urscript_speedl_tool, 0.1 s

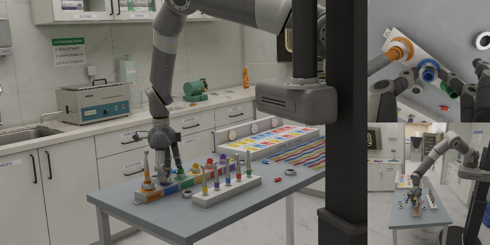R -93 455 1398, 0 100 0, 19 0 98, 35, tips 0 -31 176, 30 99 175, 0 27 178, -30 105 173. Base. Camera 1338, -1 19 98, 100 6 0

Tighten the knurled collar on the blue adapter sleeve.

speedl(in_tool([0.000, -0.008, 0.008, 0.00, 0.00, -0.06]), a=5)
rq_move(191)
set_thumb([0.000, -0.014, 0.001])
set_index([0.000, 0.000, 0.000])
set_middle([0.000, 0.012, 0.001])
set_ring([0.000, 0.000, 0.000])
set_base([0.000, 0.000, 0.00])
